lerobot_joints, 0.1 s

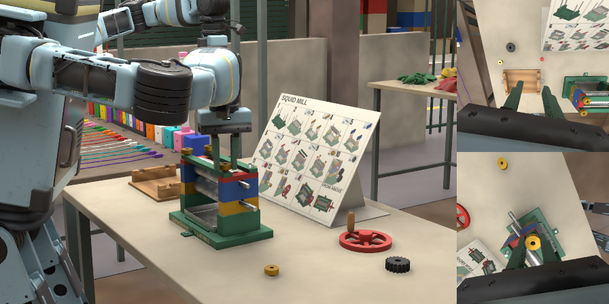R joints 90 29 -84 105 -100 93 155, 424 -98 184, 0 0 -100, -98 -19 0, 27. L joints 121 69 -98 113 100 -96 -121, 401 361 319, 0 0 -100, 26 -96 0, 38. Torso joints 501. Base. Camera 421 -1522 544, 1 97 -23, 100 -1 -2
{"right_j1.pos": 89.9, "right_j2.pos": 29.0, "right_j3.pos": -84.4, "right_j4.pos": 105.4, "right_j5.pos": -100.0, "right_j6.pos": 92.8, "right_j7.pos": 154.7, "right_grip.pos": 24, "left_j1.pos": 120.8, "left_j2.pos": 68.8, "left_j3.pos": -98.2, "left_j4.pos": 112.5, "left_j5.pos": 100.4, "left_j6.pos": -96.2, "left_j7.pos": -120.8, "left_grip.pos": 34, "t1.pos": 500.8, "forward.pos": 0.0, "left.pos": 0.0, "turn_left.pos": 0.0}

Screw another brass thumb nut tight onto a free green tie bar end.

{"right_j1.pos": 89.8, "right_j2.pos": 29.0, "right_j3.pos": -84.3, "right_j4.pos": 105.3, "right_j5.pos": -100.1, "right_j6.pos": 92.9, "right_j7.pos": 156.8, "right_grip.pos": 0, "left_j1.pos": 120.8, "left_j2.pos": 68.8, "left_j3.pos": -98.2, "left_j4.pos": 112.5, "left_j5.pos": 100.4, "left_j6.pos": -96.2, "left_j7.pos": -120.8, "left_grip.pos": 35, "t1.pos": 500.8, "forward.pos": 0.0, "left.pos": 0.0, "turn_left.pos": 0.0}
